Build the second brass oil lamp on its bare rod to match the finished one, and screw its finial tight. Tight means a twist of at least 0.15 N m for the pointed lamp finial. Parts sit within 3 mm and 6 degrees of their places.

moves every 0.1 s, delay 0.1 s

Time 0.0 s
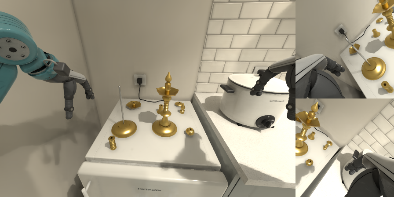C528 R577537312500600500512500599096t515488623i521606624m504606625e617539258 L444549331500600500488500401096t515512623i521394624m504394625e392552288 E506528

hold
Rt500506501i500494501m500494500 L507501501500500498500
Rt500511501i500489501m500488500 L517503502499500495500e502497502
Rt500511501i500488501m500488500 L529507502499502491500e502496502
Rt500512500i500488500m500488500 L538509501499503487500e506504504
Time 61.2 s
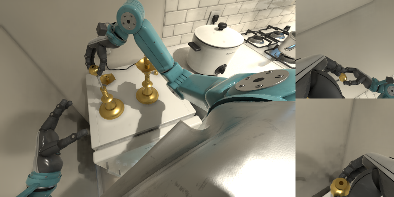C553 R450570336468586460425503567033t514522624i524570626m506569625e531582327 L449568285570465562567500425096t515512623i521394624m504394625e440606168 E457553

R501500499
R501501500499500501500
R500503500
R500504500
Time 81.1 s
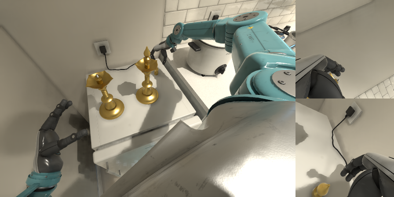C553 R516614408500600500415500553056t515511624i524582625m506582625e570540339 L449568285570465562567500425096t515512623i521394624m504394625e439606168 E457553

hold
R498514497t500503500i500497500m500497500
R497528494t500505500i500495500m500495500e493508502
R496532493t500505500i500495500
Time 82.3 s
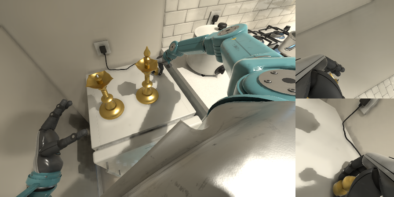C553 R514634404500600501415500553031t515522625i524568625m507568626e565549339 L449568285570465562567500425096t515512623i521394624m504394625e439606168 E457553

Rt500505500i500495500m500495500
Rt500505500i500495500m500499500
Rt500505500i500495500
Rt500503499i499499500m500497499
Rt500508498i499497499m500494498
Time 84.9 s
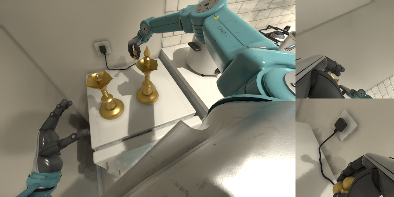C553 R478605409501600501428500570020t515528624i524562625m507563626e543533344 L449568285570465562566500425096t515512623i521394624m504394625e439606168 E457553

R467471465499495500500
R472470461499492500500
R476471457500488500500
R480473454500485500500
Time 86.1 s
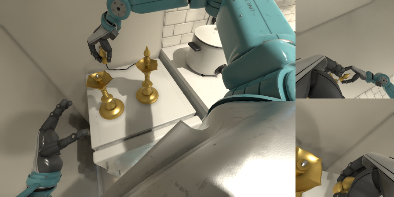C553 R452573354500600501402500520020t515528624i524562625m507563626e547515342 L449568285570465562566500425096t515512623i521394624m504394625e440606168 E457553

R497491463499486500500e497492498
R496495470499490500500e495496499
R495499479499494500500e494499500
R495501487
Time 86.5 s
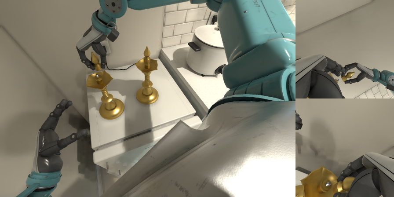C553 R451568338500600501400500500020t515528624i524562625m507563626e546513341 L449568285570465562567500425096t515512623i521394624m504394625e440606169 E457553

R497500494
hold
R500500500
hold
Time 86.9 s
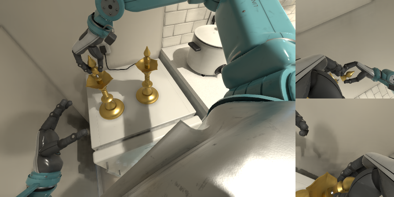C553 R449569335500600500400500498020t515528624i524562625m507563626e545512341 L449568285570465562567500425096t515512623i521394624m504394625e440606169 E457553

hold
hold
R500501500501500501500
R500503500502500502500
R500504499
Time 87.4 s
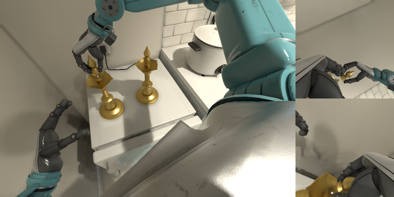C553 R449569335499600501400499498020t515528624i524562625m507563626e545513341 L449568285570465562567500425096t515512623i521394624m504394625e440606168 E457553

R500504499
R500504500
R500504500
R500504500
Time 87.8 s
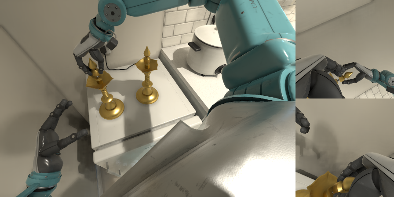C553 R449571335498600502400498498020t515528624i524562625m507563626e545513341 L449568285570465562567500425096t515512623i521394624m504394625e440606168 E457553

R500504500
R500503500
hold
hold
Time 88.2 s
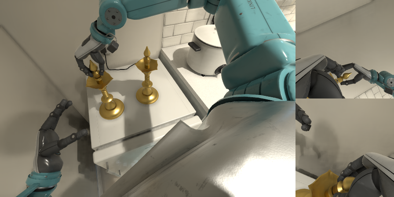C553 R449573335498600502400498498020t515528624i524562625m507563626e545514342 L449568285570465562567500425096t515512623i521394624m504394625e440606168 E457553

R500500500500505500500
R500500500500511500500
R500501500500520500500
R500501500500529499500
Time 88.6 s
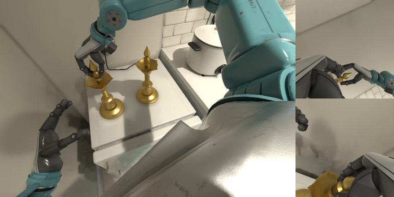C553 R449573335498600502400498505020t515528624i524562625m507563626e545513341 L449568285570465562566500425096t515512623i521394624m504394625e440606169 E457553

R500501500500539499500e484493498
R500501500500547500500t502515496m499491496
R500501500500551500500
R500501500501551500500
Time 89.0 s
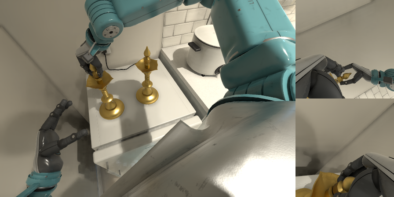C553 R449573335500600502417499556019t515528624i524562625m507563626e539510340 L449568285570465562567500425096t515512623i521394624m504394625e440606169 E457553

R500501500501551500500e454490487
R500501501500550500500
R500501501500550500500e454494481
R500501501500551500500e457495479
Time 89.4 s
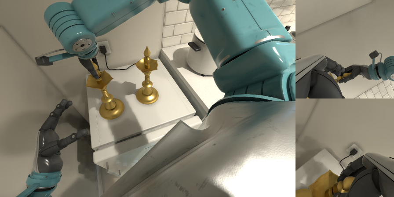C553 R449573335502600502477499597019t515528624i524562625m506563625e520506336 L449568285570465562567500425096t515512623i521394624m504394625e440606169 E457553

R500501500501551500500
R500501500500547499500
R501501500500529499500
hold
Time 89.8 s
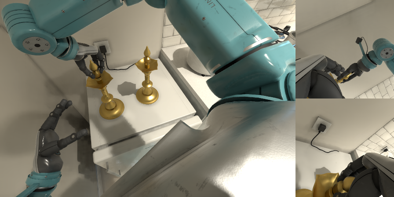C553 R449573335503600500547498588019t515528624i524562625m506563625e504507328 L449568285570465562567500425096t515512623i521394624m504394625e440606169 E457553

hold
R500501500500500500500
hold
hold
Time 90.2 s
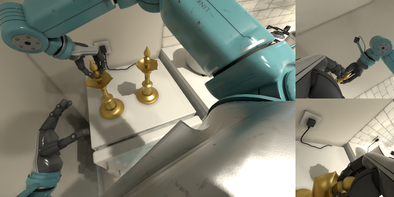C553 R449573335504600500556498583019t516528624i524562625m506563625e502508327 L449567285570465562567500425096t515512623i521394624m504394625e440606169 E457553

R500501500500499501500t501511497i499496499m500494498
R500501500500498501500t500504499i500498499m500498499
R500501500499494501500t500499500i500501500m500501500
R500501500498486501500t500499500i500501500m500501500
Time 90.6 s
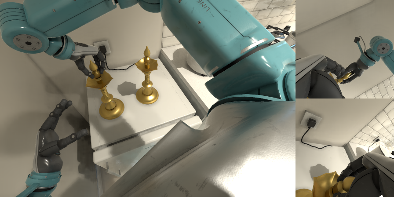C553 R449573335503600500554498584021t516527624i524563625m506563625e502507328 L449568285570465562567500425096t515512623i521394624m504394625e440606169 E457553

R500501501495468502500t500498500i500502500m500502500e525493512
R500501502493451502500t500498500i500502500m500502500
R501500501492442501500t500495500i500506500m500507500
R500499501491440500500t499496500i500506500e549505520
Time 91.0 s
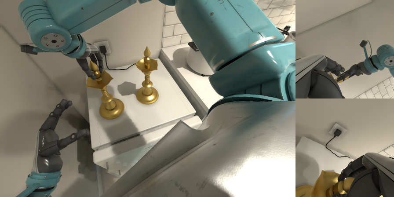C553 R449574335503600494504506600026t516525624i524565625m506566626e512506333 L449568285570465562566500425096t515512623i521394624m504394625e440606169 E457553

R498499500491440498500t499498500m500504500
R497499500491441497500
R498500500492443495500e521515509
R498500501494445495500
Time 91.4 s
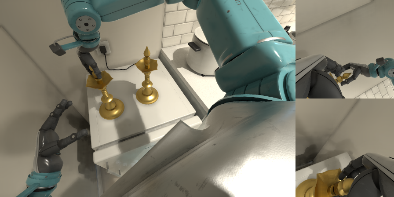C553 R449574335516598488427520566034t515522624i524571625m506571626e530510340 L449568285570465562566500425096t515512623i521394624m504394625e440606169 E457553

R498500499497444496500
R499500498499442497500
R500500498499440499500
R500500498499440500500e486515501
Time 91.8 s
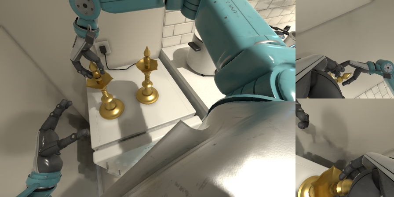C553 R449573335526596503404526491034t515522624i524571625m506571626e531517342 L449568285570465562567500425096t515512623i521394624m504394625e440606168 E457553

R501501498500440500500
R501500497500440500500
R502500498500440500500e473508494
R502500499500440500500
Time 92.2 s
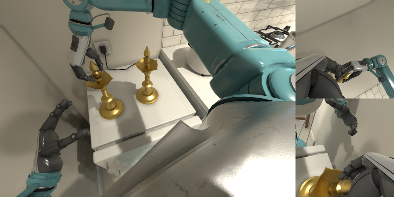C553 R449573334515597521446526420034t515522624i524571625m506571626e524524342 L449568285570465562567500425096t515512623i521394624m504394625e440606168 E457553

R503500500501440500500
R503501500501440500500e474503491
R502500501501440500500
R502500502501441499500e482495490
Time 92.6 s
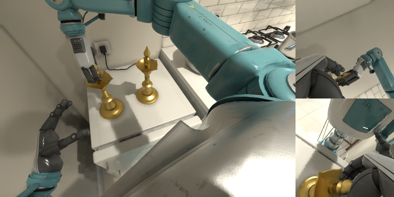C553 R450573334492597524527526407034t515522624i524571625m506571626e513525338 L449568285570465562567500425096t515512623i521394624m504394625e440606168 E457553

R502499501500460499500
R501499500500483499500
Re499495498
R500501501501500500500
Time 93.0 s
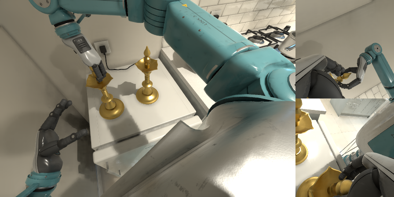C553 R450573334483597518567525430034t515522624i524571625m506571626e508524336 L449567285570465562567500425096t515512623i521394624m504394625e440606169 E457553

hold
Rt500503500i500498500m500498500
Rt500506500i500495500m500494500
Rt500506500
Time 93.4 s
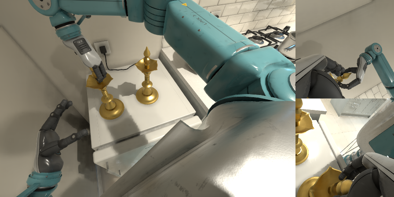C553 R450574335483597519567525430032t515524624i524570625m506570626e508524336 L448568285570465562567500425096t515512623i521394624m504394625e439606168 E457553

Rt500505500i500495500m500494500
Rt500500499i500495500m500494500
Ri500495500m500499499
Ri499495500
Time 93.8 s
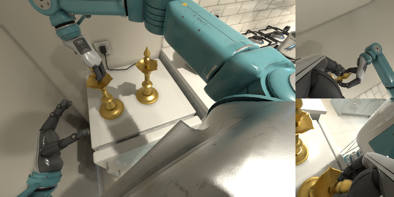C553 R450574335483597519567525430024t515526624i524564626m506565626e508524336 L449568285570465562567500425096t515512623i521394624m504394625e439606168 E457553

Rt500506499i499499499m500496498
Rt501511498i499498498m500494498
Ri499498499m500494499
R499499500500501500500t501510498i499496499
R499499500500511500500m500494498
R499500499500525501500
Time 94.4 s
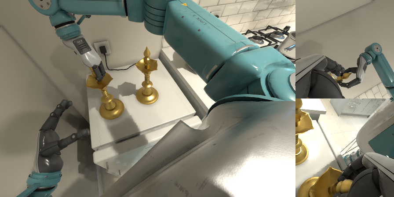C553 R450574335483597519565525429022t515527624i524564625m507565626e507524336 L449568285570465562567500425096t515512623i521394624m504394625e439606168 E457553

R498500499501540501500
R498500499501551500500e518499508
R497500500500556500500t500510498i499495499m499493498
R497500500500558501500
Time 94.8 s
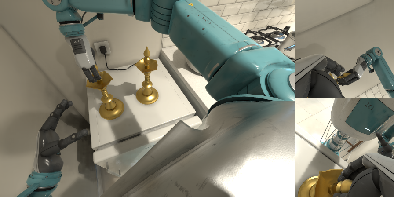C553 R449574334498596526511526404022t515527624i524564625m507565626e512524338 L449568285570465562567500425096t515512623i521394624m504394625e439606168 E457553

R497500501500559501500t500511498e528493509
R498500502500559500500t500513497i499494498m500492497
R498500502500558500500
R498500503500558500500e523486502
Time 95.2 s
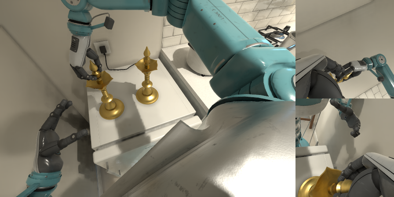C553 R449574335518596519435526429021t515528624i524563625m506564626e523522341 L449568285570465562566500425096t515512623i521394624m504394625e439606169 E457553

R499500503500558500500
R500500503501559500500
R500500503501559500500
R501500503500559500500e500477493
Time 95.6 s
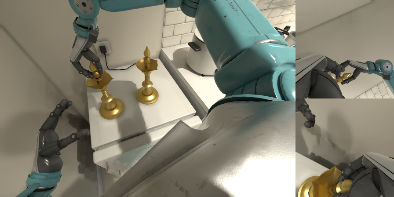C553 R449574335526597500403526503021t515528624i524563625m506564626e531515341 L449568285570465562566500425096t515512623i521394624m504394625e440606168 E457553

R502500503500558500500
R502500502500558500500
R502500502500559500500e481483489
R503500501500559500500
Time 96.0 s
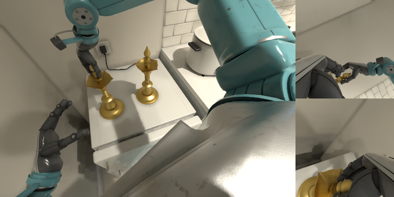C553 R449574335516597480438526574021t515528624i524563625m506565626e529507338 L449568285570465562567500425096t515512623i521394624m504394625e440606168 E457553

R503500501500559499500
R503500500500559499500e472492487
R503500499500559500500
R503500499500558500500e476497488
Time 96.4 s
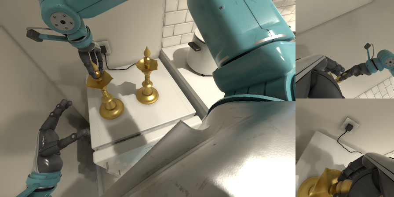C553 R449574335496597475517525595021t515528624i524563625m506564626e519502333 L449568285570465562567500425096t515512623i521394624m504394625e440606168 E457553

R503500498500558500500
R502500498500557500500
R502500498500539500500
R501500499500516500500
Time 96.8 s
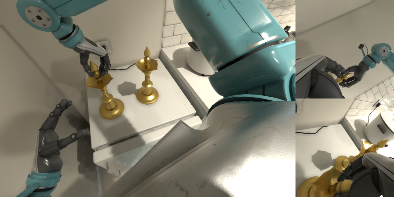C553 R450574335479597486581525553021t515528624i524563625m506564626e509502329 L449568285570465562567500425096t515512623i521394624m504394625e440606168 E457553

Rt501511497i499495499m500493498
Rt501512497
Rt501511497
Rt500505499i500498499m500497499
R500500500500499501500t499500500i500501500m499500500
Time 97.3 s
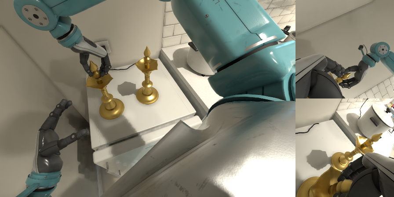C553 R450574335478597488585525547022t515527624i524563625m507564626e508503329 L449568285570465562567500425096t515512623i521394624m504394625e440606168 E457553

R500500500500495501500t500499500m500501500
R500500500500490500500t500498500i500502500m500502500
R499500501499474500500t500498500i500503500m500503500e508495502
R498500502499457500500t500496500i500505500m500505500
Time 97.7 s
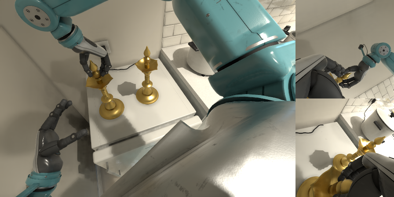C553 R450574335480597485578525557026t515525624i524565625m506566626e509503329 L449568285570465562566500425096t515512623i521394624m504394625e440606168 E457553

R498500501500448501500t500498500i500505500
R498500501500445501500e523499510
R497499501500445500500m500501499
R497500500500445500500
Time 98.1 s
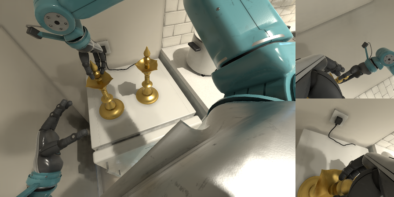C553 R449574335496597475517526595033t515523624i524570625m506571626e516502332 L449568285570465562566500425096t515512623i521394624m504394625e439606168 E457553

R498501499500445500500e524508511
R498500499500445500500
R498499499500445500500
R499500498499445500500e517516510
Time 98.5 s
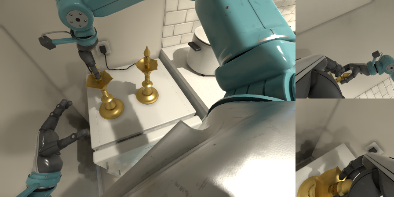C553 R449574335516597479443526578033t515523624i524571625m506571625e526505337 L449568285570465562566500425096t515512623i521394624m504394625e439606168 E457553

R499501498499445500500
R499500498500445500500
R500500498500445500500e501516505
R501500498500444500500
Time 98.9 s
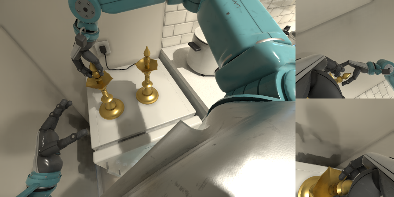C553 R449574335526597497404526513033t515523624i524571625m506571625e531512341 L449568285570465562567500425096t515512623i521394624m504394625e439606168 E457553

R500500498500444500500
R501501498500444500500
R502501498500445500500e480512498 L500500500
R502500498500445500500
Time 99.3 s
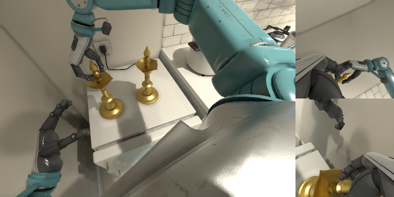C553 R449574334520597516425526439033t515523624i524571625m506571625e527520342 L449568285570465562567500425096t515512623i521394624m504394625e440606168 E457553

R502499498500444500500
R502501499500444500500e473507493
R502501500501445500500
R503500501501445499500e476499490
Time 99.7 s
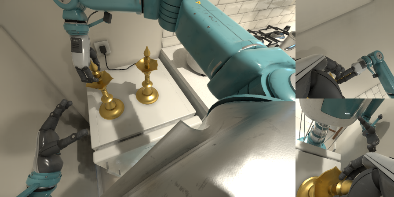C553 R449574334501597525493525404033t515523624i524571625m506571625e517523340 L449568285570465562567500425096t515512623i521394624m504394625e440606168 E457553

R503499501501445499500
R502499501501446500500
R501501501500463500500
R500500501500484500500
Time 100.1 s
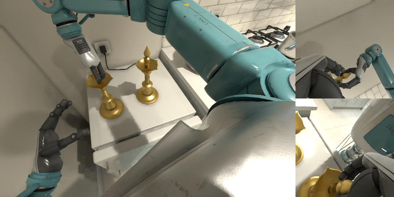C553 R450574334483597520562526426033t515523624i524571625m506571625e509524336 L449568285570465562567500425096t515512623i521394624m504394625e440606169 E457553

hold
R500500500
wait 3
R500501501
hold
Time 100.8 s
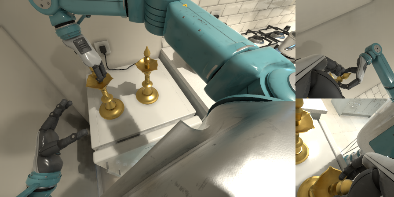C553 R450574334482597519567526431033t515523624i524571625m506571625e508524336 L449568285570465562567500425096t515512623i521394624m504394625e440606168 E457553

hold
hold
Rt500505500i500496500m500496500
Rt500506500i500495500
Ri500495500m500496500
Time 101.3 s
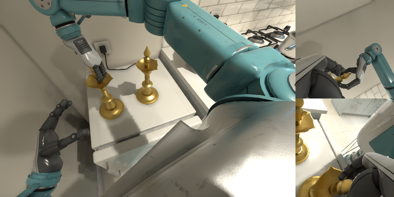C553 R450574335482597519567526431029t515525624i524569625m506569625e508524336 L449568285570465562567500425096t515512623i521394624m504394625e440606168 E457553

Rt500500499i500495500m500496500
Rt500499500i500495500m500496500
Ri500499500m500495500
Rt500506499i499499499m500500499
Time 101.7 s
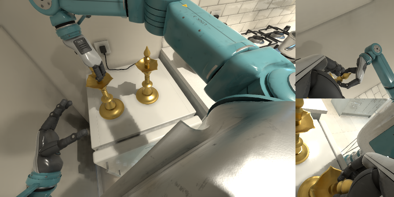C553 R450574335482597519567526431024t515525624i524564626m506565625e508524336 L449568285570465562567500425096t515512623i521394624m504394625e439606168 E457553

Rt501512498i499497499m500498499
Ri499496499
Rm500497499
R500500499500505500500i499495499m500495499e501496500
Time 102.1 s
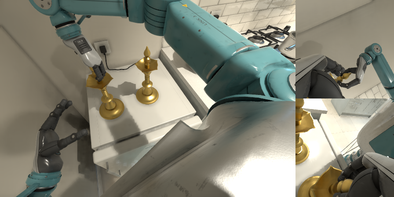C553 R450574335482597519567526430022t515528624i524564625m506565625e508524336 L449568285570465562567500425096t515512623i521394624m504394625e440606168 E457553

R499500499500518500500
R499500499500532500500t501510497m500495498
R498500499500546500500t501511497i499495498
R497500499500554500500e520497508
